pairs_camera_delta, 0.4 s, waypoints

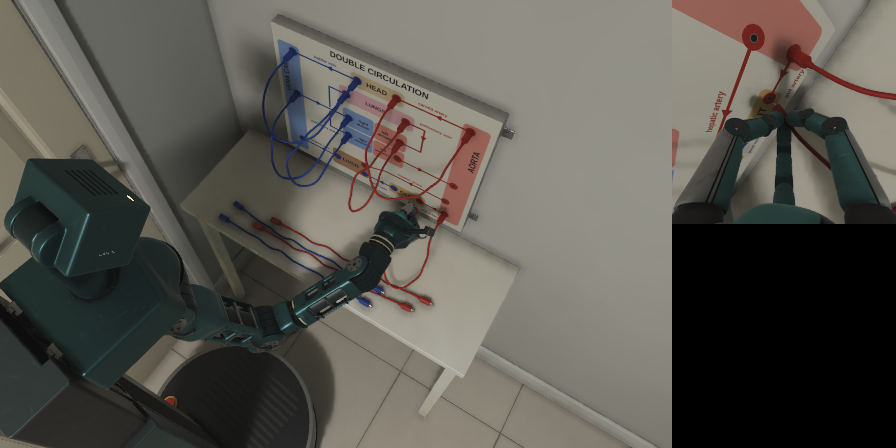R 186 -19 1320, 46 -31 83, -30 83 47, 6, tips 0 -9 152, 11 6 151, -10 6 152. Base. Camera 1262, -2 -50 -87

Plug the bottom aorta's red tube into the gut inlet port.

position x=+8 y=-12 z=+8 rotation rx=-1.1 ry=+0.0 rz=+0.6 grip=-6 thumb thumb_x=+0 thumb_y=+4 thumb_z=-3 index index_x=-5 index_y=-2 index_z=-2 middle middle_x=+5 middle_y=-3 middle_z=-3 | base forward=+0 left=+0 turn_left=+0.0
